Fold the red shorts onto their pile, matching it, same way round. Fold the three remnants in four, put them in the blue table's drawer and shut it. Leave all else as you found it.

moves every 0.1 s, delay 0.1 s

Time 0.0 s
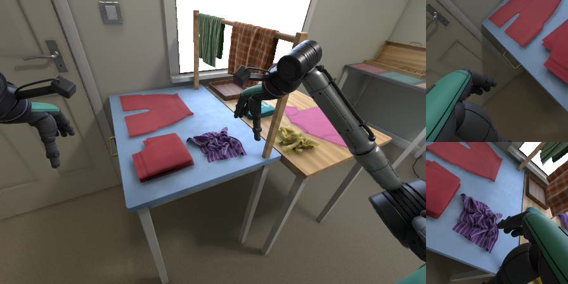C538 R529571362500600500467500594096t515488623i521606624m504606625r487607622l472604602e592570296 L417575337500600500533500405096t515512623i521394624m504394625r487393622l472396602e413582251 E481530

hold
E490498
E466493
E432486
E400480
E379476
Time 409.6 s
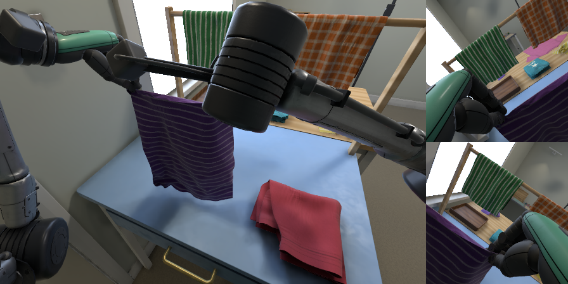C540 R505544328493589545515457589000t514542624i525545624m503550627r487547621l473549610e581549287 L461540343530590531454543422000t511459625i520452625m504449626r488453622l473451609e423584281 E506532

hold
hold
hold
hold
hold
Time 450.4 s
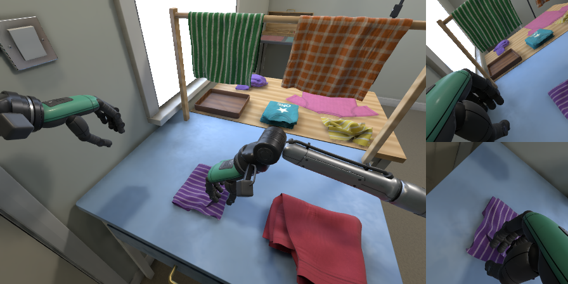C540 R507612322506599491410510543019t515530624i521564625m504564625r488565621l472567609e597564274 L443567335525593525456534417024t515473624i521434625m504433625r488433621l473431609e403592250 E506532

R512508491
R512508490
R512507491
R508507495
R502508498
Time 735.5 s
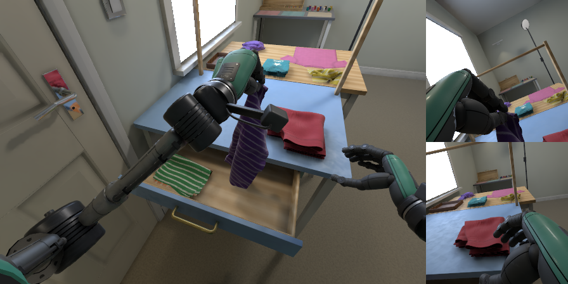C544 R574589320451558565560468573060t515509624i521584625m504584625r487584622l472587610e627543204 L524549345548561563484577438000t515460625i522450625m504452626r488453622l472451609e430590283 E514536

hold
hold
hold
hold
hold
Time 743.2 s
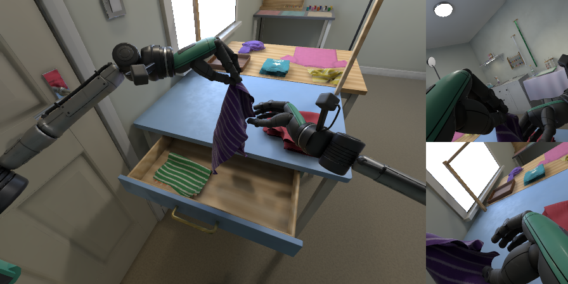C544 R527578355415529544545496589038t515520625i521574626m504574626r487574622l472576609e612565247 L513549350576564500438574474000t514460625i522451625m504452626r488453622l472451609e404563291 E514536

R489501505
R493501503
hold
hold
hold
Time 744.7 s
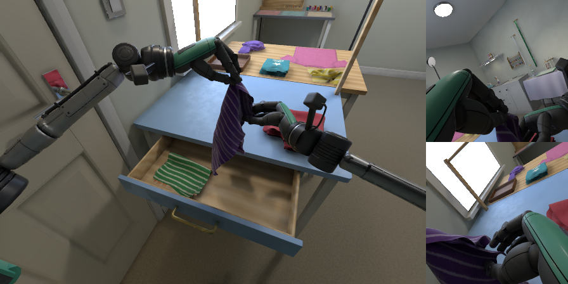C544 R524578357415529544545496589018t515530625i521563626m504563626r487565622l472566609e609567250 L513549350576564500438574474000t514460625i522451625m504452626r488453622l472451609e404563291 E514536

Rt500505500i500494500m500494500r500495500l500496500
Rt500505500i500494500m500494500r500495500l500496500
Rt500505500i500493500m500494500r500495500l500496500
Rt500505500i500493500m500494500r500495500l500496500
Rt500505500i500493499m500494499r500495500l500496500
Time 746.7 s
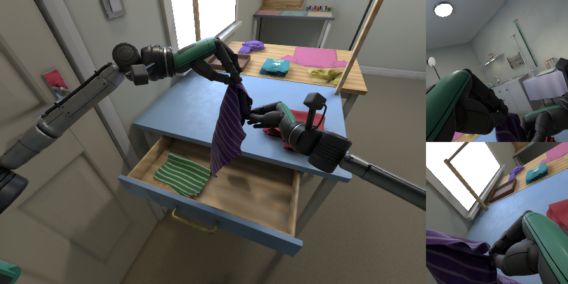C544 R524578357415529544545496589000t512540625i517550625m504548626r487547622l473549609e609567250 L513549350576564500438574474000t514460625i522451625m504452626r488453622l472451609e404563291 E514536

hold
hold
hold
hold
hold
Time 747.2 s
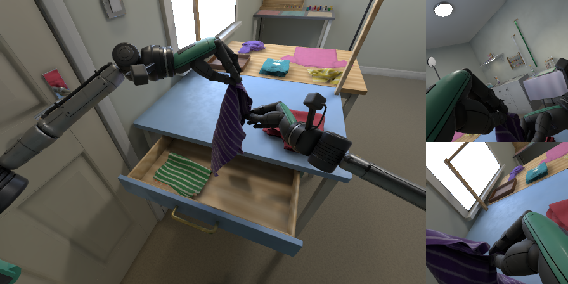C544 R524578357415529544545496589000t512540625i517550625m504548626r487547622l473549609e609567250 L513549350576564500438574474000t514460625i522451625m504452626r488453622l472451609e404563291 E514536

hold
hold
hold
hold
hold
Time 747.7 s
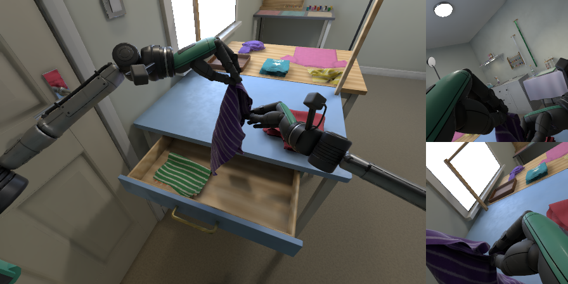C544 R524578357415529544545496589000t512540625i517550625m504548626r487547622l473549609e609567250 L513549350576564500438574474000t514460625i522451625m504452626r488453622l472451609e404563291 E514536

R506492496500503495500
R513485492499505490500e512479498
R516482491499506488500e514474498
R515483491499506487500
R514484491499506487500
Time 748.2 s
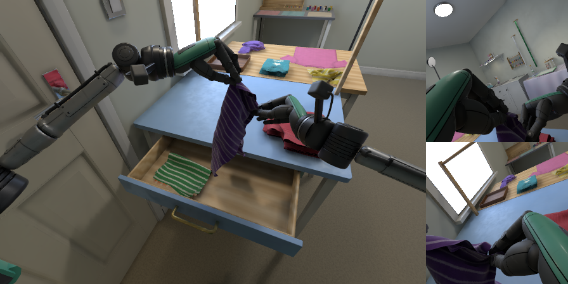C544 R529573354423541550550490586000t512540625i517550625m504548626r487547622l473549609e613560249 L513549350576564500438574474000t514460625i522451625m504452626r488453622l472451609e404563291 E514536

R514483491499506487500
R511482492500506486500
R507480493501506486500
R505479494501505486500
R505479495501505486500e499483507
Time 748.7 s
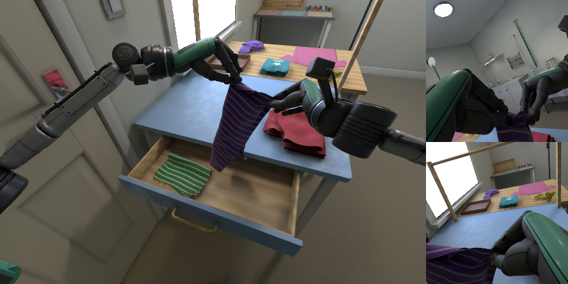C544 R536564350442558557556477580000t512540625i517550625m504548626r487547622l473549609e616551249 L513549350576564500438574474000t514460625i522451625m504452626r488453622l472451609e404563291 E514536

R505480495502505486500e499483507
R504480494502505486500
R502480496502504486500
R500479497502503487500
R499481497502503488500
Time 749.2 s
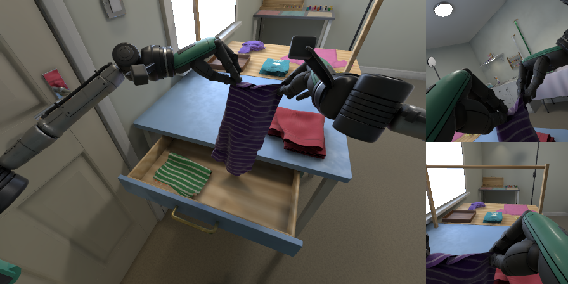C544 R539553348464568564554459574000t512540625i517550625m504548626r487547622l473549609e615543253 L513549350576564500438574474000t514460625i522451625m504452626r488453622l472451609e404563291 E514536

R498481497502502488500
R498480498502502488500
R498482498502502489500
R499489499502502493500e495490506
hold
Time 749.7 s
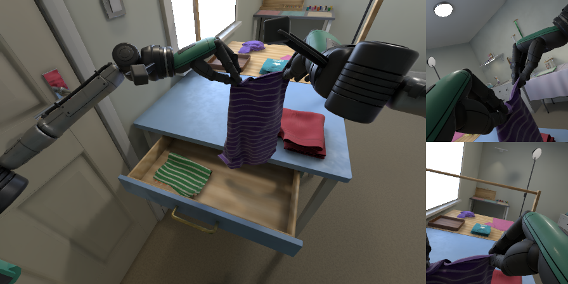C544 R539543347482572567547446570000t512540625i517550625m504548626r487547622l473549609e612537258 L513549350576564500438574474000t514460625i522451625m504452626r488453622l472451609e404563291 E514536

hold
hold
hold
hold
hold
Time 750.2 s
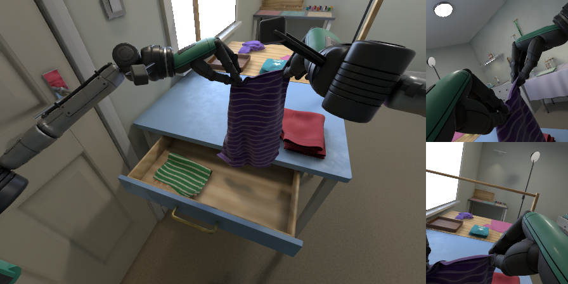C544 R539543347483572568547445569000t512540625i517550625m504548626r487547622l473549609e611535259 L513549350576564500438574474000t514460625i522451625m504452626r488453622l472451609e404563291 E514536

hold
hold
hold
hold
hold
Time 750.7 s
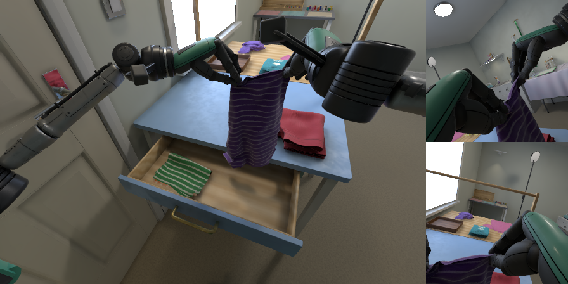C544 R539543347483571568547445569000t512540625i517550625m504548626r487547622l473549609e611535259 L513549350576564500438574474000t514460625i522451625m504452626r488453622l472451609e404563291 E514536

hold
hold
hold
hold
hold
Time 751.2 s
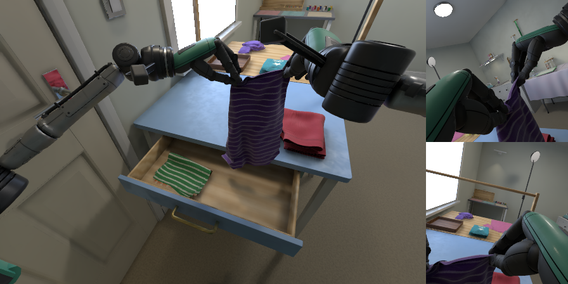C544 R539543347483571568547445569000t512540625i517550625m504548626r487547622l473549609e611535259 L513549350576564500438574474000t514460625i522451625m504452626r488453622l472451609e404563291 E514536

hold
hold
hold
hold
hold
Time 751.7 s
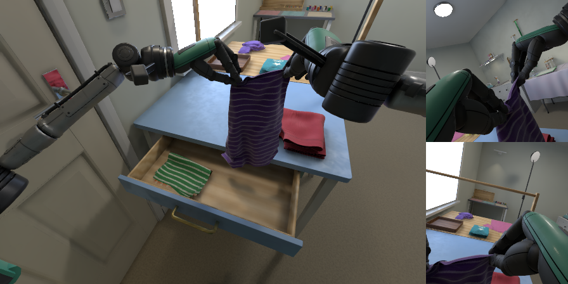C544 R539543347483571568547445569000t512540625i517550625m504548626r487547622l473549609e611535259 L513549350576564500438574474000t514460625i522451625m504452626r488453622l472451609e404563291 E514536

hold
hold
R500499499 Lt503482493i498507497m501503497r499496501l499497500
L499499500t501499498i499492501m500490500r499485502l498490501
R499499499 Lt501517500i500477502m500477500r499476501l499477501
L499499499t501523500i500474501m500475500r500476500l501474500
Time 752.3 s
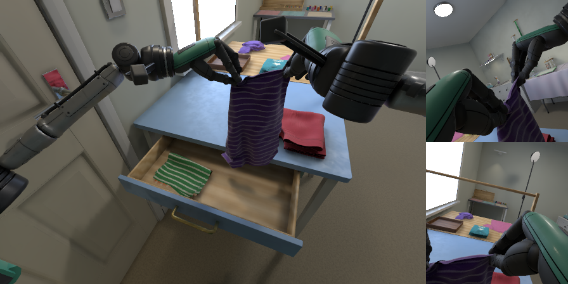C544 R539543347483571568547445569000t512540625i517550625m504548626r487547622l473549609e611535259 L512549350576564500438574474000t513460624i521449626m504447626r487445623l471445610e404563291 E514536

R499500500 L499499499t501523500i499478499m500481499r501486499
R499500500 L499499500t500512499r501491499
L499499500l501497499
R499500499 L497499500i500499499r500497499
R497499498 L488499501497498501500
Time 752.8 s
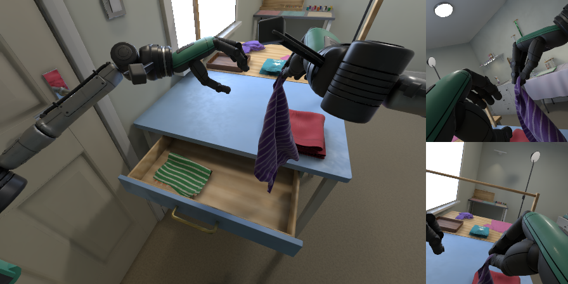C544 R538543347483571568547445569000t512540625i517550625m504548626r487547622l473549609e611535259 L512549350576564500438574474044t515483624i521424626m504424625r488423622l473422609e404563290 E514536

R494498497 L479500502495496502500t500500501l500499500
R493497496 L475500503494494502500
R493497496 L475500504494494501500
R494498497 L475500505494494501500t500499500
R494498498 L476502504494495501500
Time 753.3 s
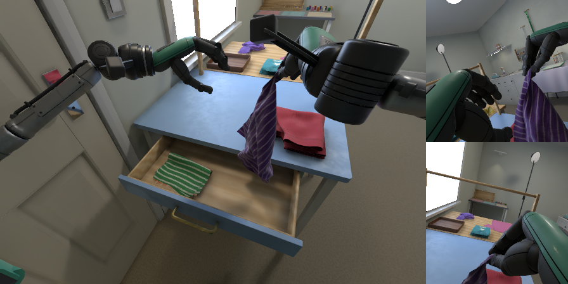C544 R535542345483571568547445569000t512540625i517550625m504548626r487547622l473549609e610535261 L500549352575566501439569461045t515483625i521424625m504424625r487423621l473421609e397560286 E514536

R494498498 L483510504491494500500
R495499498500500499500 L491520503488494498500
R496499499 L495524503486494497500
R496499499501500499500 L495524504486493497500
R496499499501500498500 L495525504486493497500
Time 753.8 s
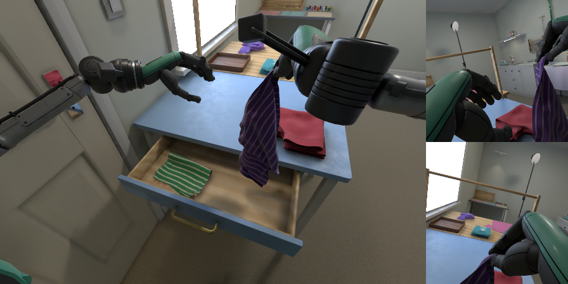C544 R533541344483571568546445569000t512540625i517550625m504548626r487547622l473549609e608535263 L493557354577564496446561441044t515482625i521424625m504424625r487423621l473421609e391558280 E514536

R495499499 L495525503486494497500
R496499499 L494524503486494498500e495497495
R496499499501501499500 L494524503486493498500
R496499499 L495524503486493497500
R496499499500500499500 L495525503486493497500
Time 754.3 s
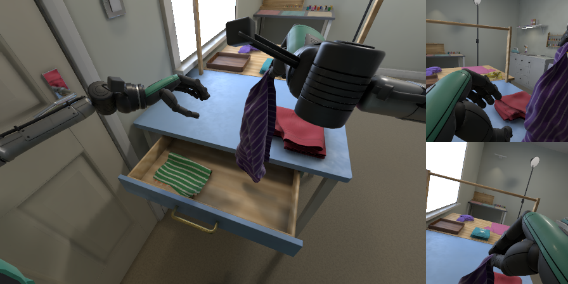C544 R530541344486571569545443568000t512540625i517550625m504548626r487547622l473549609e606534264 L490571356581558489458544421044t515482625i521424625m504424625r487423621l473421609e389558277 E514536

R496499499500500499500 L495525503486493497500
R496499499 L494524503486493497500
R496499499501501499500e497495503 L494524503486494497500
R495498499 L495525503486494497500
R495498499501500499500 L495525503486493497500
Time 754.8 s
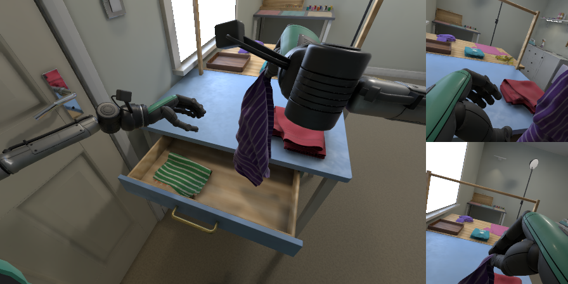C544 R528541344487570570545441567000t512540625i517550625m504548626r487547622l473549609e604534266 L487584357586549485471523407044t515482625i521424625m504424625r487423621l473421609e389560275 E514536

R496500499500500499500 L495523502487494498500
R498500499500500499500 L497513501492496499500
hold
L500500500
hold
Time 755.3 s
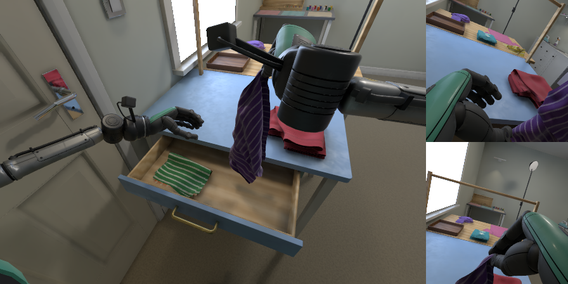C544 R527541343488570570544441567000t512540625i517550625m504548626r487547622l473549609e603533267 L486592358588544485479509403044t515482625i521424625m504424625r487423621l473421609e389560275 E514536

hold
hold
hold
hold
hold
